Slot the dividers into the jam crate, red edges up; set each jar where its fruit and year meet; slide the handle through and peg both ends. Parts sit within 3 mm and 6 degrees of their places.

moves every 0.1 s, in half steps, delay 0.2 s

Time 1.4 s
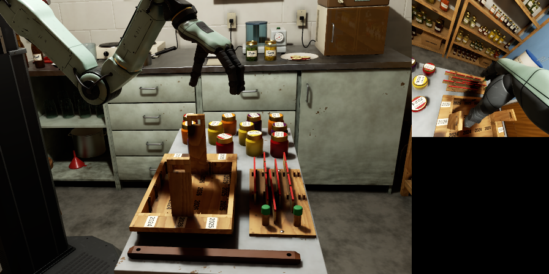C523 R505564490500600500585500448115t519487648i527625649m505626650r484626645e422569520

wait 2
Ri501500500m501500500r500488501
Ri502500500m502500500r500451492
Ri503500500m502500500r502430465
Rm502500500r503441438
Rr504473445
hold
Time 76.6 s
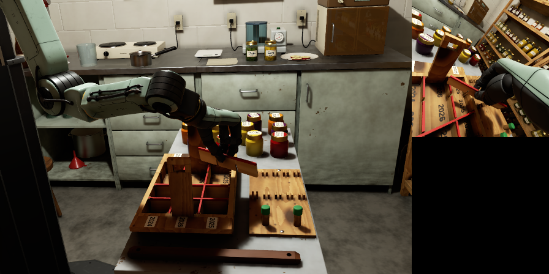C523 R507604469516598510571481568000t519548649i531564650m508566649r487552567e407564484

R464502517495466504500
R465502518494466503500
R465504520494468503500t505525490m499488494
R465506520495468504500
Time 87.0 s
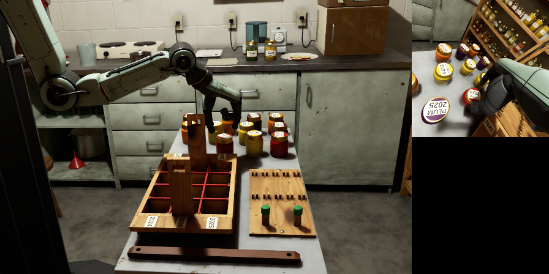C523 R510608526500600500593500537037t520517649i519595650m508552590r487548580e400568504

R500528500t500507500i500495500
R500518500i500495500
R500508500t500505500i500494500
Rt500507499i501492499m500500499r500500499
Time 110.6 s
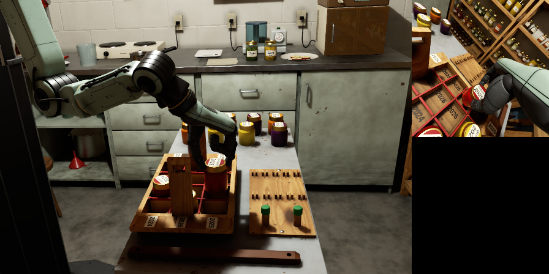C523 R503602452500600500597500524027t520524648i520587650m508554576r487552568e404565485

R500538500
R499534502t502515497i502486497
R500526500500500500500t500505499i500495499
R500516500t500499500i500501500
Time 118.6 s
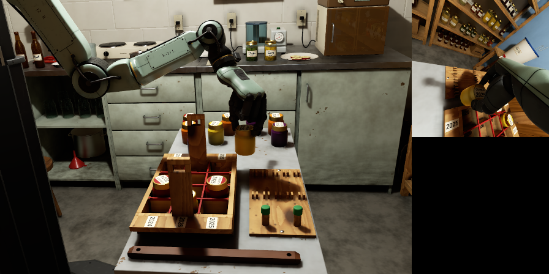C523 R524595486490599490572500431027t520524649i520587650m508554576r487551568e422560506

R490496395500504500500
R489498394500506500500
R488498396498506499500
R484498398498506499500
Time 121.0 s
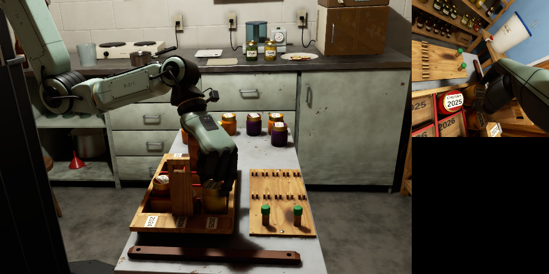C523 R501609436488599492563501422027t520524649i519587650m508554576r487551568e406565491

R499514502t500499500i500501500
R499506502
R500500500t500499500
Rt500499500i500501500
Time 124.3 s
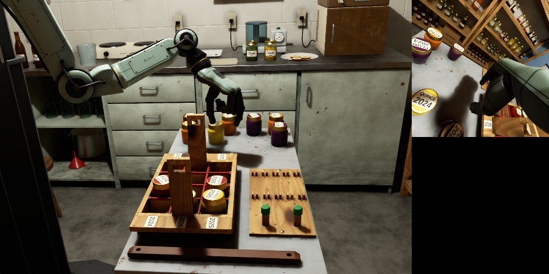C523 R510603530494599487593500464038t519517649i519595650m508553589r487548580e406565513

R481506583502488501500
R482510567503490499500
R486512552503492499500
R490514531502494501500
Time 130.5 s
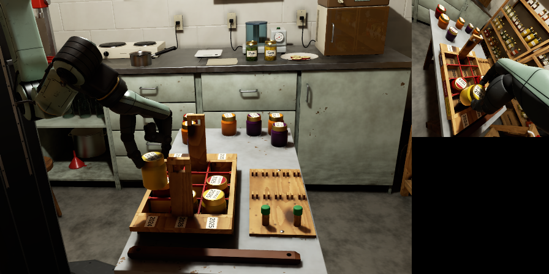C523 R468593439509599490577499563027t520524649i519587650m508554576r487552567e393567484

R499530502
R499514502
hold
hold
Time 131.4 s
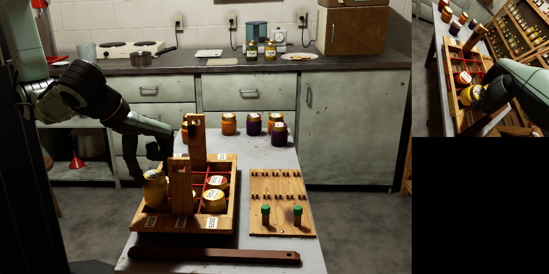C523 R468601439508599490577500563027t520524649i519587650m508554576r487552567e391568486

R502528501
R500536500
R500540500
R500536500t500511498i502489498
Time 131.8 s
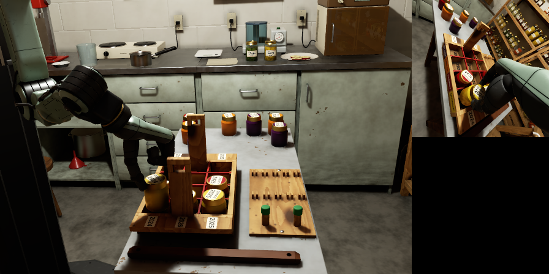C523 R468606439509599489577500563027t520524649i519587650m508554576r487552567e390568487

R500526500t500504500i501496500
R500514500t500499500i500501500
R499504502
Ri500501500
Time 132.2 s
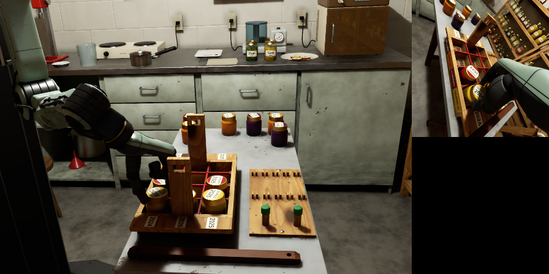C523 R468613439509599489577500563028t520524649i520587650m508554576r487552567e390568488

Rt500499500
Rt500497500i500503500
Rt500494500i500506500m500499504r500498503
Rt500496500i500505500m500499507r500497507
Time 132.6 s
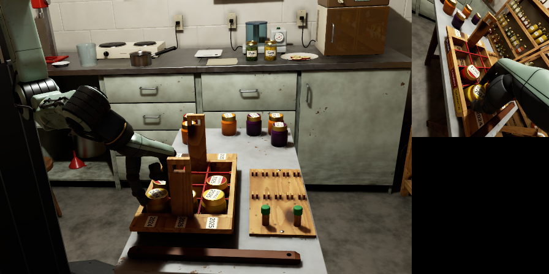C523 R468613439509599489577500563031t520522649i520589650m508554576r487552567e390568488

Rt500499500i500502500m500500507r500497508
Rm500500507r500499507
R500498500m500500506r500500505
R500486500501502498500m500499505
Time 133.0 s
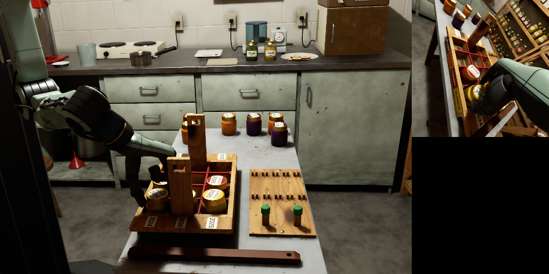C523 R468613439509599489577500563037t519518649i519594650m508553582r487549574e390568488

R499470502t500499500m500500503r500500502
R499448515500502500500m500500502
R498430533i500501500
R497434560501506503500t500499500
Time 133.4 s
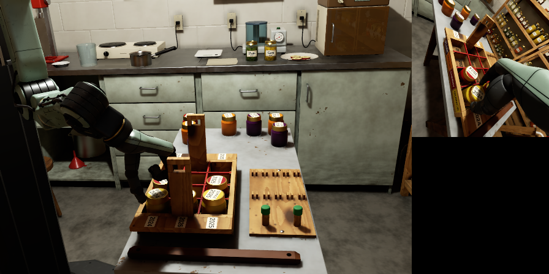C523 R468609440509599489578500563036t520518649i519594650m508553589r487549579e389568489

R497448582504508502500
R495470597504510502500
R496488605504510502500
R495496606505510503500
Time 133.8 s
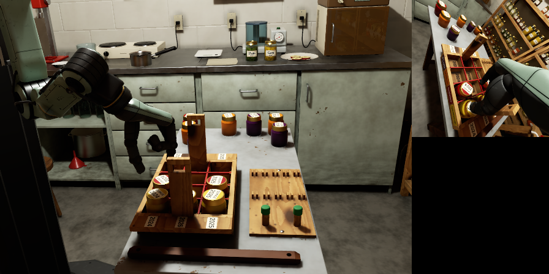C523 R468596451508599489580500559037t519517649i519595650m508553590r487549579e386569494

R495500606505510503500
R498502606504510500500
R499500604504510500500
R503500599504510500500
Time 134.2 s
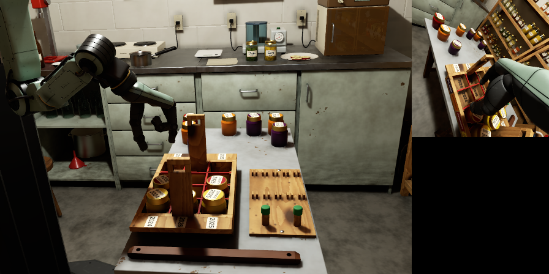C523 R467595478505599491586501552038t519517649i519595650m508553590r487549579e372570506

R506500594504510500500
R511502590504510500500
R515502587504510500500
R515502585504508500500
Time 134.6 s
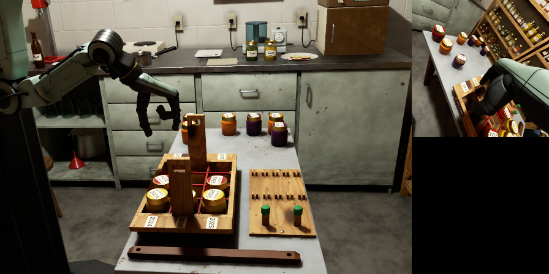C523 R467594500503600492590501544038t519517649i519595650m508553590r487549579e363569505

R517500586504508500500
R522500587504508500500
R524500590504510500500
R525500593504510500500
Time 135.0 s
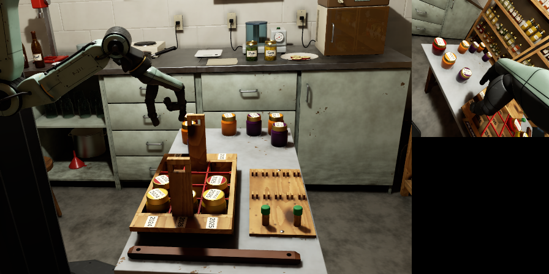C523 R470595517502600494592501539038t519517649i519595650m508553590r487549579e364569502

R527504598504510500500
R526506600506510501500
R524516595506510501500
R523530585504508500500
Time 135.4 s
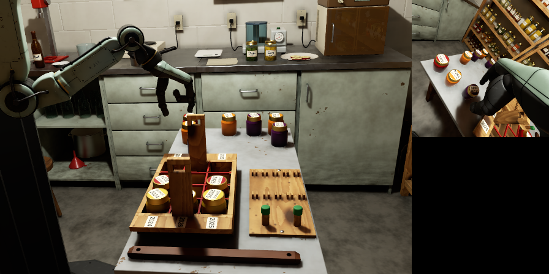C523 R477595541501600497595500530038t519517649i519595650m508553590r487549579e376570501

R518542564503506499500
R511546538503504499500
R505540516
R502526505
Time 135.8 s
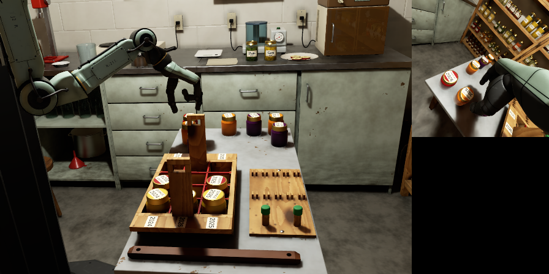C523 R481601557500600498597501525038t519517649i519595650m508553590r487549579e382570504

R500514500
hold
hold
hold
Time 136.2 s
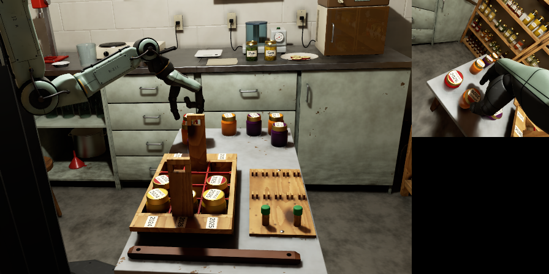C523 R481608559500600499597500524038t519517649i519595650m508553590r487549579e382570504

hold
R498510499
R498520499
R500530500
R500534500t500502500i500498500
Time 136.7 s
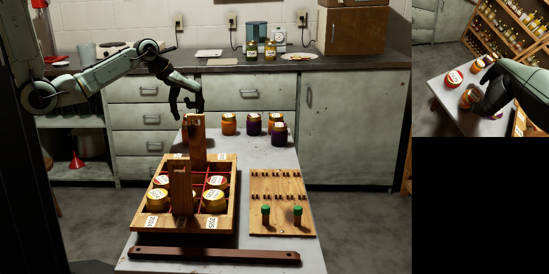C523 R481609559500600499597500524038t519517649i519595650m508553590r487549579e381570504

R501528498t500505500i500495500
R501516498501500498500t500505500i500495500
R500508500t500505500i500494500
Rt500499500i500499500
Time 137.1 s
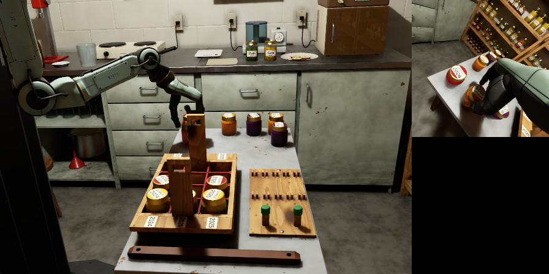C523 R481615559500600499597500524033t519520649i519592650m508553590r487549579e380570503

Rt501507499i501492499m500500499r500500499
Rt501516497i502483497m500500496r500500497
Rt502527494i504473493r500500496
Rt502529493i504472492m500500496
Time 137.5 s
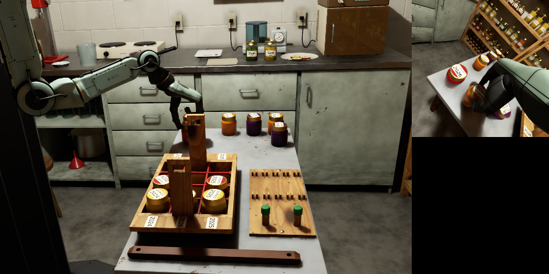C523 R481616559501600500597500524028t520523649i520588650m508553589r487549579e380570503

Rt502529493m500500496r500500497
Rt502527494i503474493m500500496r500500497
Rt502525494i503476494m500500496r500500497
Rt502523495i503478495m500500496r500501497
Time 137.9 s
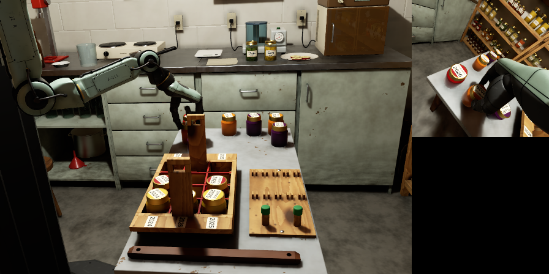C523 R481616559501600500597500524026t519524649i520586650m508553583r487549574e380570503

R498496499t502519496i503482496m500500496r500501497
R498486499t502518496i503483496m500500497r500501497
R500470500t502516497i502484497m500501497r500501497
R500444500
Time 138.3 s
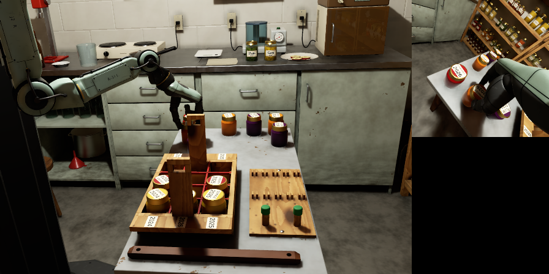C523 R481616559500600500597500524027t519524649i520586650m508553578r487550570e380570503

R500420500r500501498
R498406495i502484497
R494402481t501515497i502485497
R489408460
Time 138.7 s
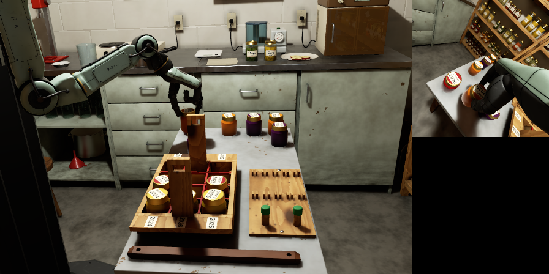C523 R481602559501600500597499524027t520524649i519587650m508554576r487551568e381570504

R485422440t501514498i502486497
R479446421
R476468405i502485497
R474486400t501516497
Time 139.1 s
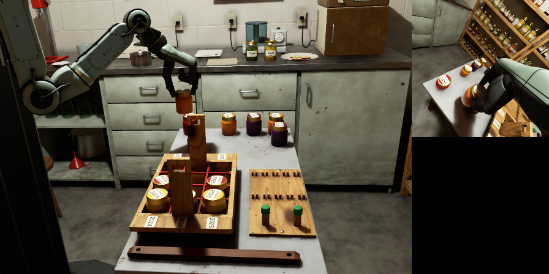C523 R479583549501600500597499525027t520524649i520587650m508554576r487551567e383570505

R472496399
R475500403
R476500405
R482500406
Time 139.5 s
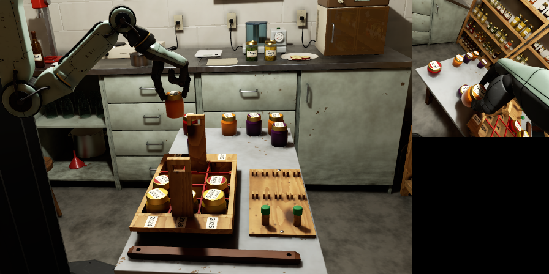C523 R472581524501600501597499525027t519524649i520586650m508554576r487551567e372570501

R490500408
R499502409
R508502409
R521500409
